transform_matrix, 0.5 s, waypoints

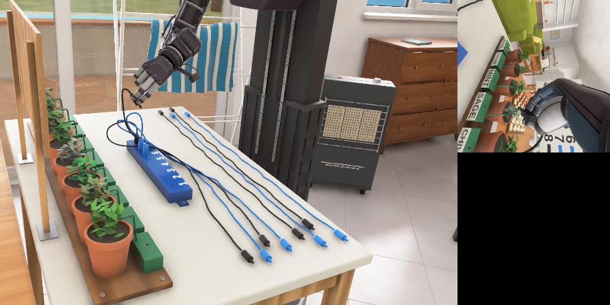R 456 0 213, 61 -31 -73, 62 75 21, 8, tips 14 28 104, 20 49 105, 6 49 104, -8 36 47, -19 35 43. Base. Camera 1025 857 536, -66 -63 -40, -72 69 9
matrix: -0.482 0.624 0.615 0.456 0.583 0.752 -0.307 0.000 -0.654 0.210 -0.726 0.213; gripper: 0.008; thumb: 0.014 0.028 0.104; index: 0.020 0.049 0.105; middle: 0.006 0.049 0.104; ring: -0.008 0.036 0.047; little: -0.019 0.035 0.043
base: 0.000 0.000 0.000

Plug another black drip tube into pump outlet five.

matrix: -0.305 0.549 0.779 0.413 0.348 0.825 -0.445 -0.013 -0.887 0.135 -0.442 0.189; gripper: 0.000; thumb: 0.016 0.053 0.093; index: 0.017 0.036 0.100; middle: 0.005 0.040 0.099; ring: -0.008 0.037 0.047; little: -0.019 0.035 0.042
